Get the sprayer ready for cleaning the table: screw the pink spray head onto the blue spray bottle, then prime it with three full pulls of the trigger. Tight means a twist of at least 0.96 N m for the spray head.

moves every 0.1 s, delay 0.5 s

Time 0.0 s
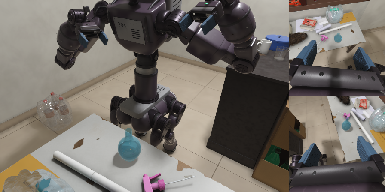C533 R448572472557547433429488431094e381619536 L544546430433553448445512583094e621592470

hold
L501502501499503500500
L502505502496509500500
L503511502492517499500
L504517503489525497500
L505522502485531496500
L504527500483534496500
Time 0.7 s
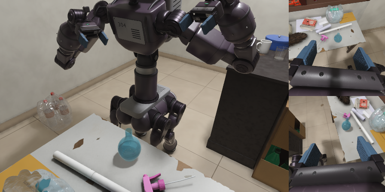C533 R448572472557547433429488431094e381619536 L544546430433553448446512583094e621592470

L502532495481534495500
L500536490478533493494
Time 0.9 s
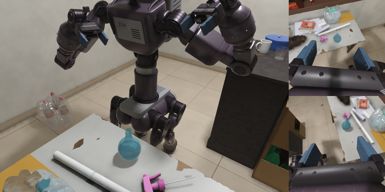C533 R447572472557547433429488431094e381619536 L544548431429551452453516587094e620595471

L496541482477530492500e487515500
L491545474477525491488e505499508
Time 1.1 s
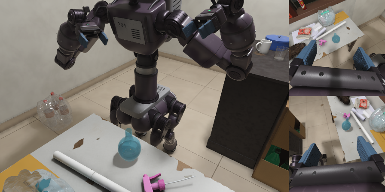C533 R447572472557547433429488431094e381619536 L545552431421549463473526593094e617603472

L488546468479518491500e504497504
L485545463482510490482
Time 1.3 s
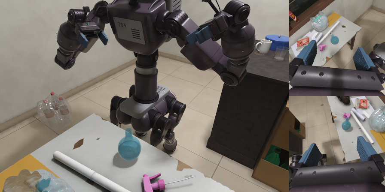C533 R448572472557547433429488431094e381619536 L546558431415547478498539592094e612611473

L482543458485502490500
L480541456487496490494
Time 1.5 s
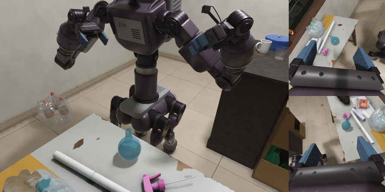C533 R448572472557548433429488431094e381619536 L546567428413549491522554582094e606617472

L480539455490491489500
L479537454492486488493
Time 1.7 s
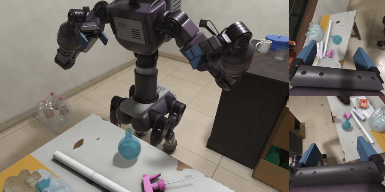C533 R448572472557548433429488431094e381619536 L543577422416553498539564566088e607618473

L479536453494482487500e486501480
L480536453497479486494e483500476
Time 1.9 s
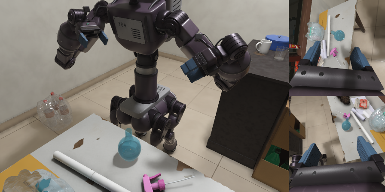C533 R447572472557548433429488431094e381619537 L539587414419559496547569555076e605618472

L481536453500477484500e480497471
L482536454501474483494e476495467
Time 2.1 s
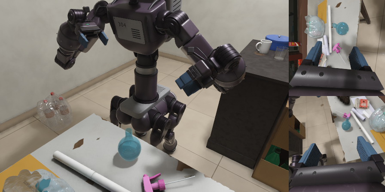C533 R448572472557548433429488431094e382619537 L535596404424564488550570551070e602620469

L484535457503472482500e470495465
L486535460506471481494e464495463
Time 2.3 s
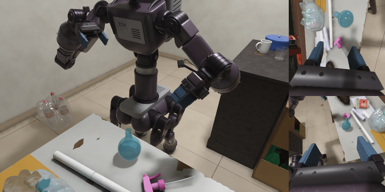C533 R448572472557548433429488431094e381619537 L530604394432570478551567554063e600620466

L488533465508470481500e461490462
L491532470510471481496e466480460
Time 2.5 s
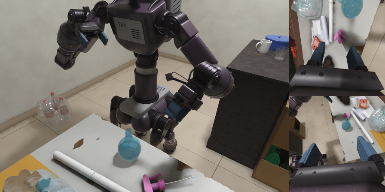C533 R447572472557548433429488431094e381619536 L525613384444576468550562561057e596620461

L495530476512472482500e469471459
L499530481514472482500e467469462
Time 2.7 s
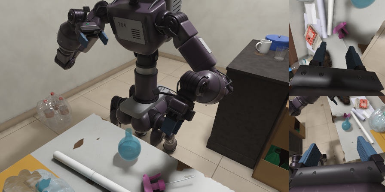C533 R448572472557547433429488431094e381619536 L521621375462584461545554571051e591619454

L501528486515474483500e464471467
L504526492515476484500e462475472
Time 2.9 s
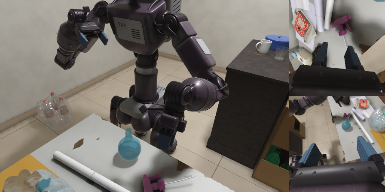C533 R448572472557548433429488431094e381619536 L517629367483590460536543583045e583618446

L504521497513480487500e467481480
L503514499509486491500e476486487
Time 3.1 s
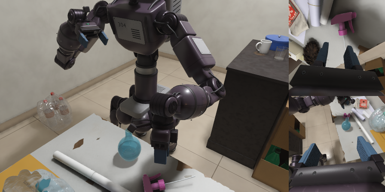C533 R448572472557547433429488431094e381619536 L515638360509595470519528594041e572611433

L502507500505493496500e487492493
L501502501502498499500
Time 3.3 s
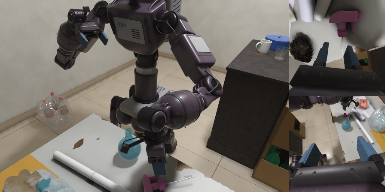C533 R447572472557548433429488431094e381619536 L515643358523596481507518598041e568608429

hold
L500500500
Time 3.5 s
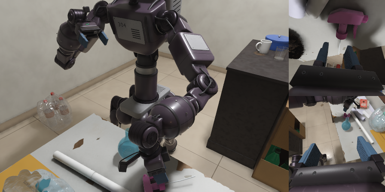C533 R448572472557547433429488431094e381619536 L515649356536593497492507599041e560603423

hold
hold
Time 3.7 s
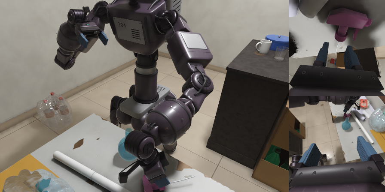C533 R447572472557547433429488431094e381619536 L516651356541591506483502599041e554599420

L500504501
L500509502501499501500e501499500
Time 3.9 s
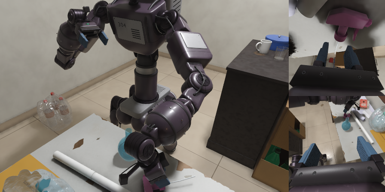C533 R448572472557547433429488431094e381619536 L516651357541591507483501598041e553599419

L502515503502499502500e502499500
L503517503502499503500e502502501
L504518504
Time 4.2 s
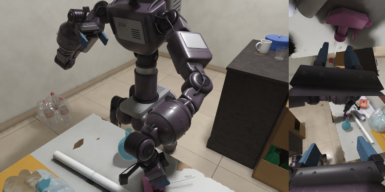C533 R447572472557547433429488431094e381619536 L516651356541591507483501599041e553599419

L505517503
L506515502
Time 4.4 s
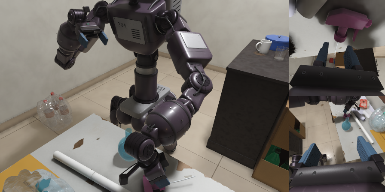C533 R448572472557547433429488431094e381619536 L516653357541591507483500598041e553599420

L505512501
L503507501
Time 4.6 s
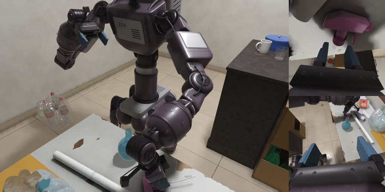C533 R448572472557547433429488431094e381619536 L517657358539592509482498598041e553599420

L502504500
hold
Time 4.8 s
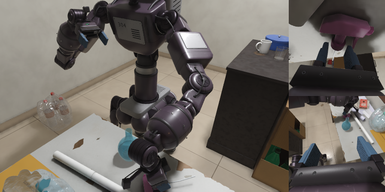C533 R447572472557547433429488431094e381619536 L518661358538592509481498598041e554600420

hold
L500500500500500500489
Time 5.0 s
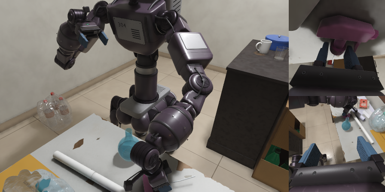C533 R448572472557547433429488431094e381619536 L519664359538592509481498598041e554601421

hold
hold
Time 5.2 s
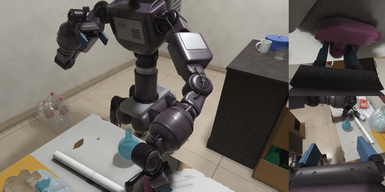C533 R448572472557547433429488431094e381619536 L519664359538592509482498598041e554602421

hold
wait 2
L500500500500500500490
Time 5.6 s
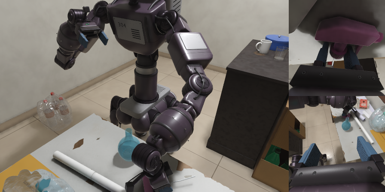C533 R448572472557547433429488431094e381619536 L519665359538592509481498598041e554602421

hold
hold
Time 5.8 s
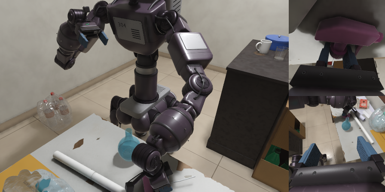C533 R448572472557547433429488431094e381619536 L519665359538592509481498598034e554602421

hold
R500505495500500499500 L501493501
R501512488499500498500 L502484501
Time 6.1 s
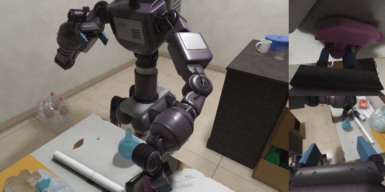C533 R448572472557547433429488431094e381619536 L519665359538592509481498598033e554602421

R503520478498501497500 L502471501499500503500
R504528471497501496500 L501462502497499507500
R505532467497501496500 L499456503493498513500
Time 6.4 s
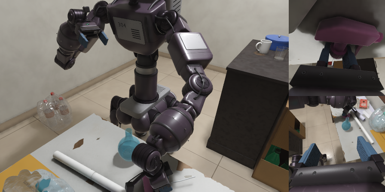C533 R448572472557547433429488431094e381619536 L519665359538592509481498598033e554602421

R506534466497502495500 L496454504490497520500e540490510
R507534466497502495500 L492454505488496525500e541494515
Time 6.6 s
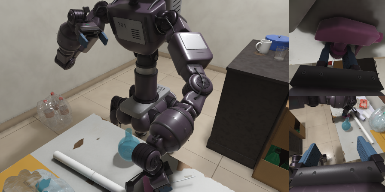C533 R447573471557547433429489431094e382620537 L520664359538592509482498598033e555601421

R509535467497501495500 L488454507487496527500e539496517
R510535467497501495500 L484454510487496528500e535499518
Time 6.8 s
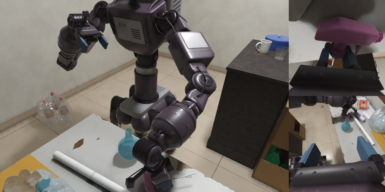C533 R448577467558545432428489431094e384623538 L520658359537593509482498598033e558599421

R510535468497502495500 L481456513488496529500e530505520
R512535468497501495500 L477459517489496530500e523512521
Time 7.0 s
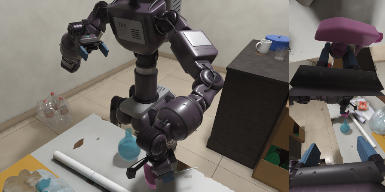C533 R449584459559542431427490432094e388628540 L520648359528596504480502598033e566596421

R513535468497501495500 L474461521490496530500e517519523
R515535469497501495500 L472466525491497530500e511527524
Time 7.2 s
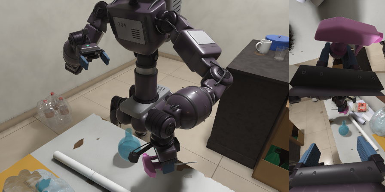C533 R450592452559538429426491433094e393632542 L519638360510599496476507597033e575594424

R516535470497501495500 L470470528491498531500e504535526
R517535471497501495500 L468476531491498531500e498542529
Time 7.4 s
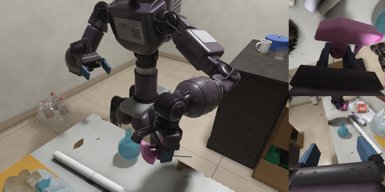C533 R453601443561533428425493434094e400636542 L514626363485597483470511595033e586594431

R518534471497501495500 L467479533492498531500e491546532
R519533473497501495500 L468484534493499529500e485547534
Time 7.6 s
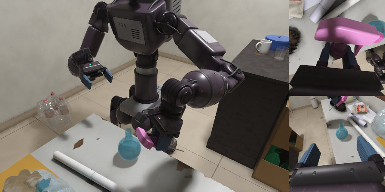C533 R455609436561529427424494435094e405638541 L510617367465590475464512593033e590598435

R518531475497501495500 L471488533494499526500
R514524481498501497500 L478493526496500518500
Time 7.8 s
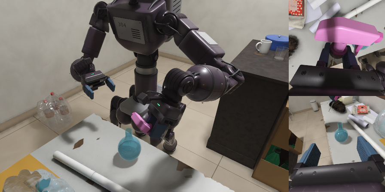C533 R458615431562526426424495435094e407638540 L505611371451582470461510591033e591601438

R509516488499501498500e506497491 L485497517498500510500
R505507494e500497495 L492499508499500505500
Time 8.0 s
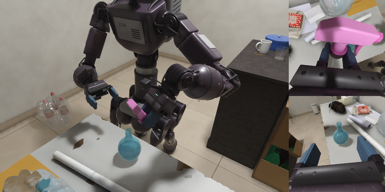C533 R461622424562522425423497436094e412639538 L499605378435567464457507590033e591610444

hold
R500500500
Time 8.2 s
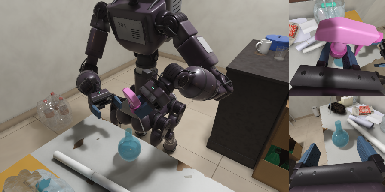C533 R466630418563518424423499436094e416639535 L492601385423549460455502589033e588619451

hold
L500501500
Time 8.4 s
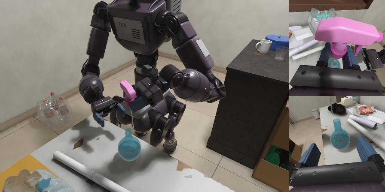C533 R469636413563515423423500437094e420638531 L486599392416535458454498589033e583628458

L500502499
L500505498
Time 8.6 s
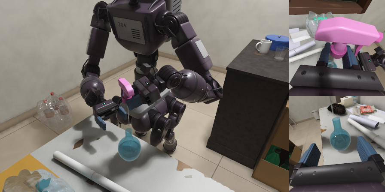C533 R470637412562514423422500437094e419638531 L485599393416532457454498589033e583629458

L500509497500501501500
L500513497
L500518499500500501500
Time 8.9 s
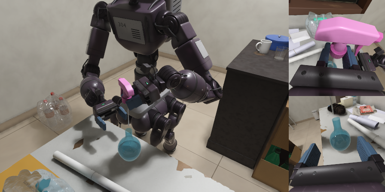C533 R470637412562514423422500437094e419638531 L485599393415532457454498589033e582629459

L499523500
L499528501
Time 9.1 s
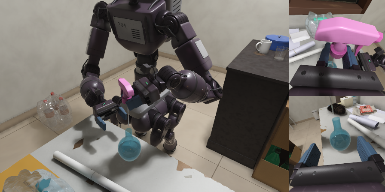C533 R470637412562514423422500437094e419638531 L485600393415532457454498589033e582629459

L500531502
L500532502
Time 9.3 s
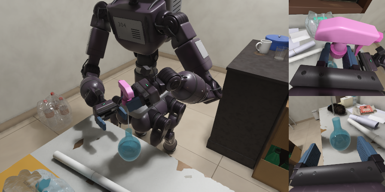C533 R470637412562514423422500437094e419638531 L485602392415532458455497589033e583629459

L499531501
L500530500
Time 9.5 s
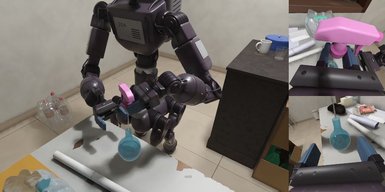C533 R470637412562514423422500437094e419638531 L485607392415531458455497589033e583632463

L500527500
L501520500
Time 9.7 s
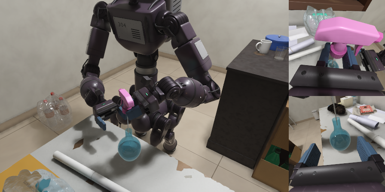C533 R470637412562514423422500437094e419638531 L485611392415531458455497589033e583632464

L500513500
L500506500
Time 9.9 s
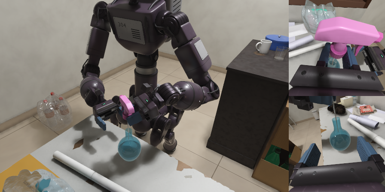C533 R470637412562514423422500437094e419638531 L485618393415531458455497589033e583634468

hold
hold
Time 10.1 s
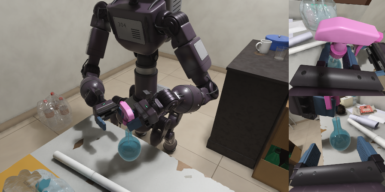C533 R470637412562514423422500437094e419638531 L485626393415531458455497589033e583636471

L500500500
L500501500
